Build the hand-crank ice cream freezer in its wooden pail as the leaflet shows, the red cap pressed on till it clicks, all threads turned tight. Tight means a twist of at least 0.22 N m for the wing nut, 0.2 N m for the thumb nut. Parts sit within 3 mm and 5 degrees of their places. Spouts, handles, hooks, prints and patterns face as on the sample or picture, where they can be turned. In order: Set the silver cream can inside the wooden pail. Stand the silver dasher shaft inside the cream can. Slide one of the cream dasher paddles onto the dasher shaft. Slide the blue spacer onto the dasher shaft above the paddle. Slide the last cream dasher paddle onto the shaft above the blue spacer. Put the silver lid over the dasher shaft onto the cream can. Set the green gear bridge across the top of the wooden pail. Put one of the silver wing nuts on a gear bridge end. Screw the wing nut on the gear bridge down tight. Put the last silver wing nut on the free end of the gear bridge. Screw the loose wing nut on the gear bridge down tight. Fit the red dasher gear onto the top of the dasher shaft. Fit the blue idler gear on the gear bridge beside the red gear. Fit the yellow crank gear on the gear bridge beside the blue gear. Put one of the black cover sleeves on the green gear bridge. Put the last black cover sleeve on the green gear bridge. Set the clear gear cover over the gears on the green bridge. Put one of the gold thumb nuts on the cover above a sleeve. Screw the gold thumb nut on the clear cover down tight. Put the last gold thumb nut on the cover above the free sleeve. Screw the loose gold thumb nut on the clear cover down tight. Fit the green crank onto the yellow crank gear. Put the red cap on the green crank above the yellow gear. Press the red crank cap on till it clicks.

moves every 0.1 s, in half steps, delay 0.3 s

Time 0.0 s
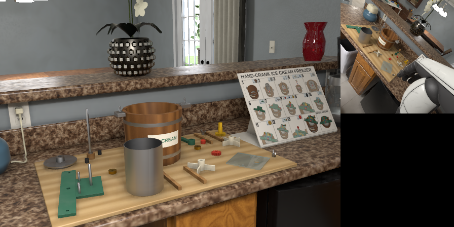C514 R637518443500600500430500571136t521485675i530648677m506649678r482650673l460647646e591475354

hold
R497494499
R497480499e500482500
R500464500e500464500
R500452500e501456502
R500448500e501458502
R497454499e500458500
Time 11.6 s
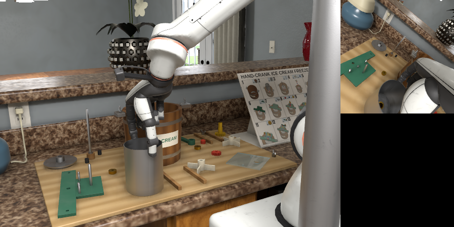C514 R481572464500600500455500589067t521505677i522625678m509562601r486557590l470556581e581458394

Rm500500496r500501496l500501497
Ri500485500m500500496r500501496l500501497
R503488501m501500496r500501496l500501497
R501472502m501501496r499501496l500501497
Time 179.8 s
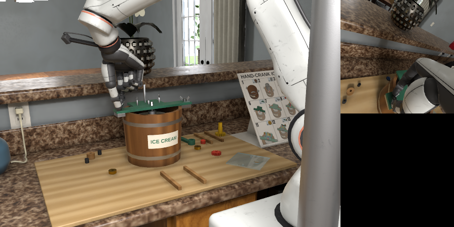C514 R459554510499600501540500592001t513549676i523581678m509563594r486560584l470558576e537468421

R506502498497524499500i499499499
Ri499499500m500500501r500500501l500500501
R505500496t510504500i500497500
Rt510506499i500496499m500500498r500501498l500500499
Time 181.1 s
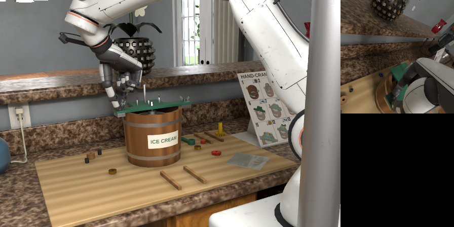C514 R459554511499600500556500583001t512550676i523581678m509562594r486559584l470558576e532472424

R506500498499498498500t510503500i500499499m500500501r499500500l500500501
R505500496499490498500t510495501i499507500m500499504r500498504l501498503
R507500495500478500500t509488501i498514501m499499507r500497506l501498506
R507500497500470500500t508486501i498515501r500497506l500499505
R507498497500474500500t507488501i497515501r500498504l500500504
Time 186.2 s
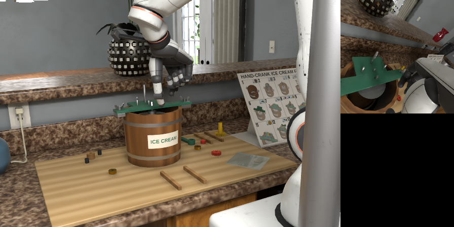C514 R503552507503600503541496591032t523527666i523600657m509562605r486557593l469556585e566458405

R566558522500498500500t500499501i500499500m499500500l501500500
R561562526500494500500t500501498m499500500
R556564528500492500500t501505497i501497499m500500498r500501499l500500499
R552566529500490500500t501503496i500501500m501500500r500500501l500499500
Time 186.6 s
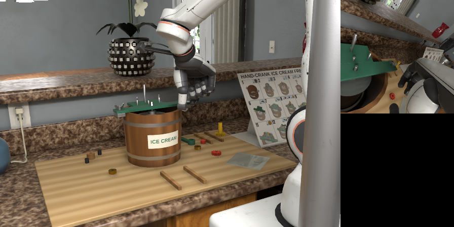C514 R519563510502600503541497591027t522532658i524598656m509562605r486557593l470556584e569458403

R548568531501486502500t500501499i500498499m501500500r499500500l500500499
R546570531501484502500t500499499i499502501m500500502r500500501l500500501
R544572530500484500500
R538566526500486500500
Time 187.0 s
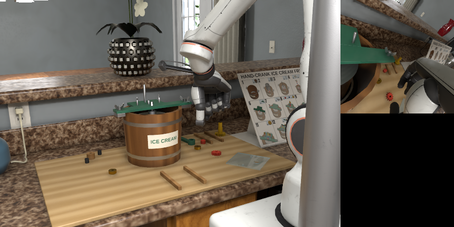C514 R531578516501600501534499594024t523535655i524598656m509562604r486557593l470555584e567458408

R529558521501488502500i500501500
R517542511503492501500
R508526503
R501512502502500499500
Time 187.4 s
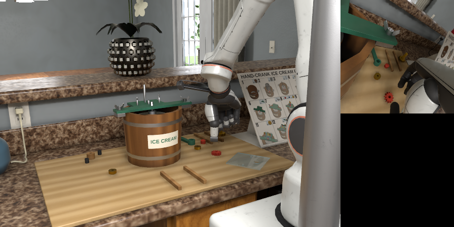C514 R539593523500600499523501597025t523534655i524599656m509562606r486557594l470556585e565460418

hold
hold
hold
hold
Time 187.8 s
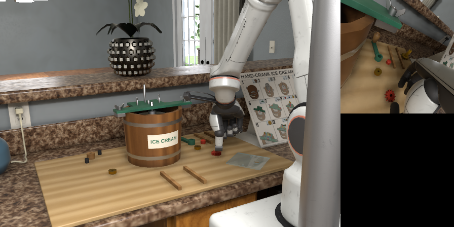C514 R541599523499600499521501598025t523534655i524599656m509562606r486557594l470556585e564461421

hold
hold
R500500500
hold
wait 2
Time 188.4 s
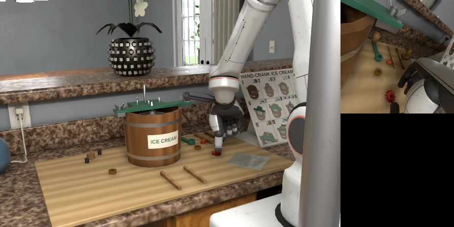C514 R541599524500600500521500598025t523534655i524599656m509562606r486557594l470556585e564461422

hold
R498502501
R496508501
R496510501
R496508500
R497508499
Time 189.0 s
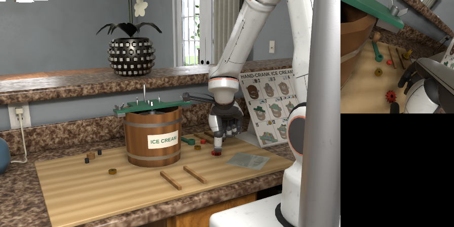C514 R540600524500600500521500598025t523534655i524599656m509562606r486557594l470556585e564461423

R500510500
R502510499
R502510499
R502510499
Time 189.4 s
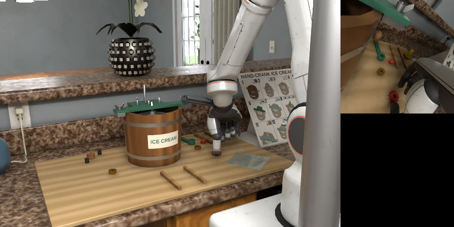C514 R539602524500600500521500598025t523534655i524599656m509562606r486557594l470556585e563462425

R500510500
R499510498
R499510498
R501510497
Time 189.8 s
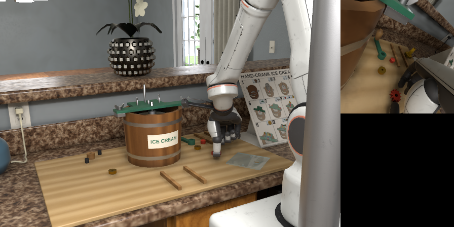C514 R539605524500600500521500598025t523534655i524599656m509562606r486557594l470556585e562463427

R501498497
Rt501500500
Ri500500501
hold
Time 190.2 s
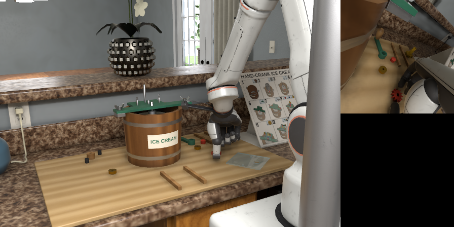C514 R539605524499600500521500598025t523534655i524599656m509562606r486557594l470556585e562463427

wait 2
Rt500506500i500495500
hold
Ri500495500
Rt500502500i500495500
Rt500501500
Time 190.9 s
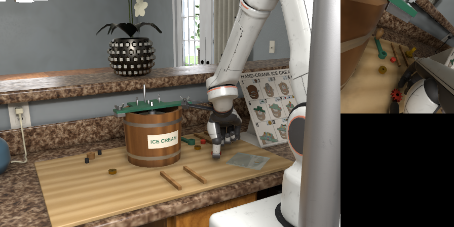C514 R539605524500600500521500598020t524538655i524596656m509562606r486557594l470556585e562463427

Rt501502500i501495500
Rt501503500i501495500
Rt500500499i500499500
Rt500502498i500497498m500500497r500500497l501500497
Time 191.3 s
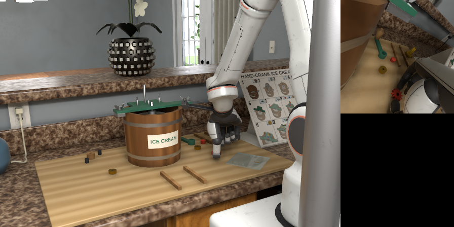C514 R539605524500600500521500598015t524540655i525591656m509562606r486557594l470556585e562463427

R502502499t500505497i501495497m500499495r500500496l501500496
Rt500506498i501494497r500500496
Rt500507498i501493498m500500495r500500496l501501496
R499500498m500500495r499500496
Rt501507499r499500496l501501497
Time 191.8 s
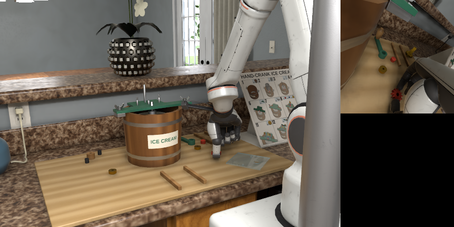C514 R540606524500600500521500598013t524541653i525590655m509561601r486557590l470556581e562463427

R501502497m500500496r500501496l500501497
Rm500500496r500501496l500501497
hold
Rm500501496r500501496l500501497
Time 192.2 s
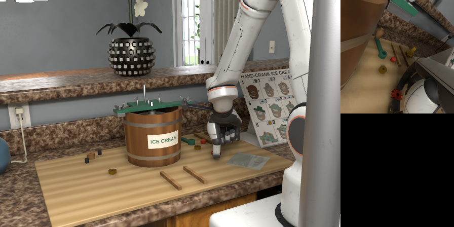C514 R539606524500600500521500598013t524541654i525590656m509561596r486557586l470557577e562463427

hold
hold
R502490499m500502498r499502499l500501499
R501478497
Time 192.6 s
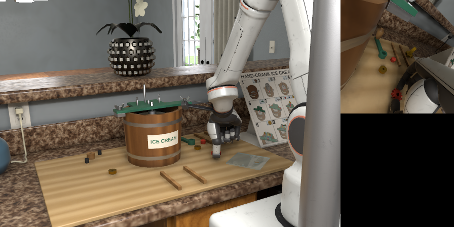C514 R539606524499600500521500598013t524541654i525590656m509562591r486558581l469559574e562463427

R497456499500502500500
R491436499499506498500r500502499
R478418498498514501500
R466408494494522502500
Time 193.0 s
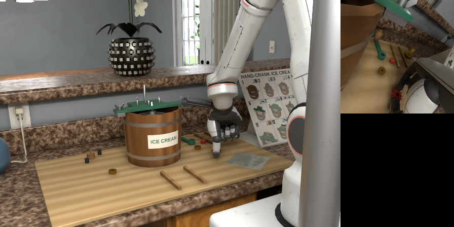C514 R539601524500600500521500598014t524541654i525590656m509564589r486560580l469560573e563462424

R460402492494524502500
R457404489494526502500
R456406485494528502500
R450410483496532501500
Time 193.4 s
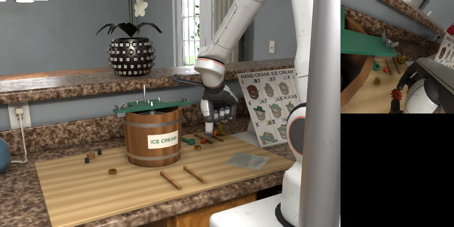C514 R533581524498600499535502593014t524541654i525590656m509564589r486561579l469560573e565459414

R446420482498534501500
R440434484500534500500
R434452489499534498500
R429464493499536496500
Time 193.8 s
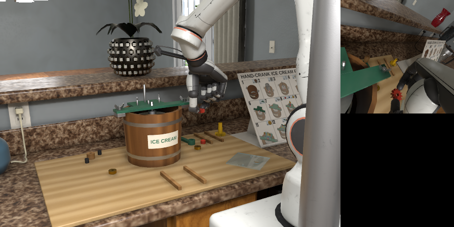C514 R520560520497600499559503580014t524541654i525590656m509564589r486561579l469560573e564459411

R427474500499536496500
R427478505499534498500
R427484506499534498500
R428488508500534500500
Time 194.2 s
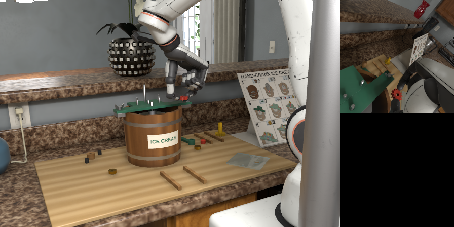C514 R507553519498600500577501564014t524541654i525590656m509564589r486561579l469560573e553462420

R433494509500532500500
R441498508500530500500
R462510506500520500500
R484520504500510500500
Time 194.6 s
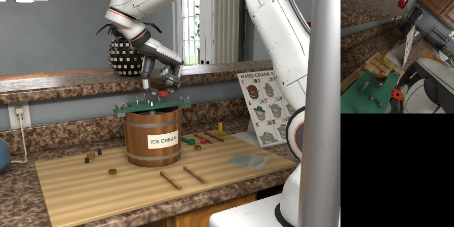C514 R491550521500600501591500542014t524541654i525590656m509564589r486561579l469560573e538472431

R498512501
hold
R502498499
hold
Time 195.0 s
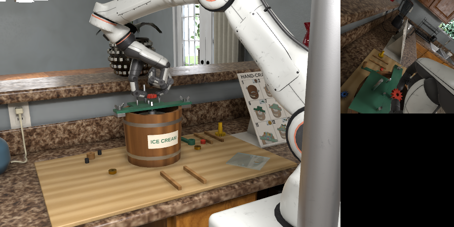C514 R485553522501600501594499533014t524541654i525590656m509564589r486561579l469560573e531477436

hold
R504504500499500503500
R504508500498502505500
R504510499498504505500
R504508499
